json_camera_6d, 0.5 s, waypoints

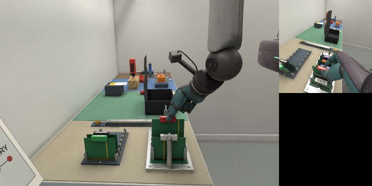R 92 72 614, -47 84 28, 12 -25 96, 0, tips 15 37 124, 16 59 126, 7 45 63, -10 43 56, -22 42 51. Base. Camera 385, -3 -96 -27
{"arm": {"position": [0.092, 0.072, 0.614], "rotation": [-0.876, -0.481, -0.021, 0.115, -0.252, 0.961], "gripper": 0.000, "thumb": [0.015, 0.037, 0.124], "index": [0.016, 0.059, 0.126], "middle": [0.007, 0.045, 0.063], "ring": [-0.010, 0.043, 0.056], "little": [-0.022, 0.042, 0.051]}, "base": [0.000, 0.000, 0.000]}

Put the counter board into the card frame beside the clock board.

{"arm": {"position": [0.093, 0.084, 0.617], "rotation": [-0.876, -0.482, -0.021, 0.115, -0.252, 0.961], "gripper": 0.000, "thumb": [0.016, 0.049, 0.121], "index": [0.018, 0.047, 0.122], "middle": [0.007, 0.045, 0.063], "ring": [-0.010, 0.043, 0.056], "little": [-0.022, 0.042, 0.051]}, "base": [0.000, 0.000, 0.000]}
